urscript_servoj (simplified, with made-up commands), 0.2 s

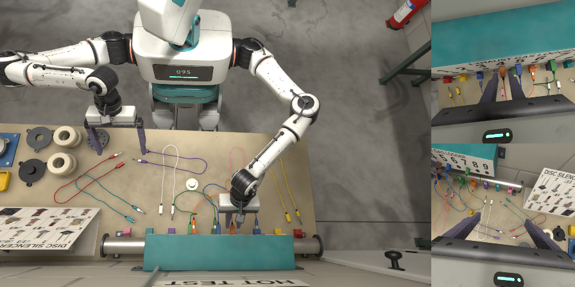R joints 122 53 -84 125 99 -96 72, 415 -197 377, 44 1 -90, 2 -100 0, 128. L joints 107 31 -109 80 87 -66 50, 649 182 235, 43 -1 -90, -2 -100 0, 29. Torso joints 356. Base. Camera 671 28 1214, -32 9 -94, 2 100 9
right: servoj([2.1236, 0.9266, -1.4640, 2.1832, 1.7235, -1.6777, 1.2553])
right: rq_move(0)
left: servoj([1.8757, 0.5368, -1.8969, 1.3910, 1.5226, -1.1539, 0.8673])
left: rq_move(198)
set_torso([0.356])
set_base([0.000, 0.000, 0.0000])

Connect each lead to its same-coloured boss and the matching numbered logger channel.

right: servoj([2.1228, 0.9272, -1.4644, 2.1840, 1.7226, -1.6771, 1.2556])
left: servoj([1.9457, 0.5752, -1.8989, 1.4841, 1.5481, -1.1978, 0.9060])
set_base([0.000, 0.000, -0.0002])
